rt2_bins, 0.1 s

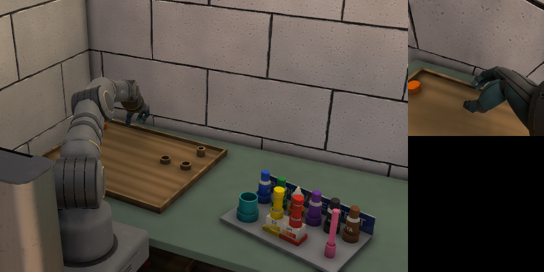R 707 257 922, 13 40 -91, 95 -30 0, 36, tips 12 15 104, 20 64 105, 5 63 105. Base. Camera -744 -634 1692, 82 36 -44, 41 -91 2

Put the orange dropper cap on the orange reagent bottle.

0 128 127 128 128 128 128 142 128 128 128 128 128 128 128 128 128 128 132 128
